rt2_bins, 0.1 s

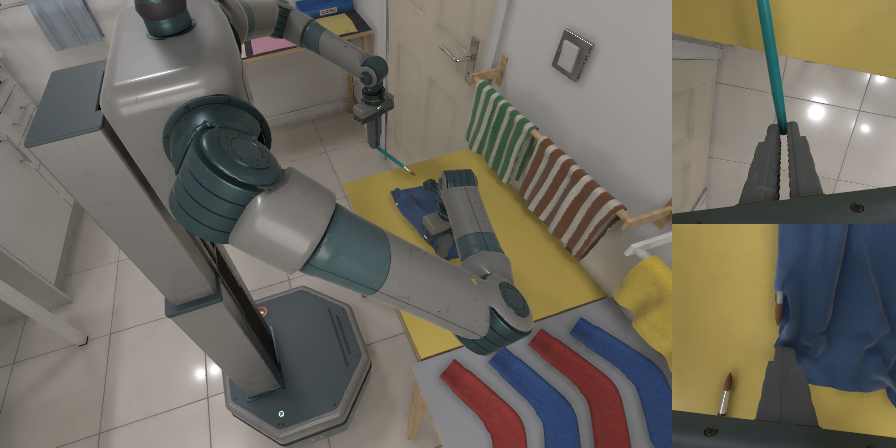R 510 -88 774, 0 0 -100, 100 9 0, 0. L 488 369 824, 1 0 -100, -95 -32 -1, 9. Base. Camera 132 -585 1641, 12 63 -77, 95 -30 -9

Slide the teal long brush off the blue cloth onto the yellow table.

0 128 128 128 128 128 128 255 130 125 128 128 128 135 243 128 128 128
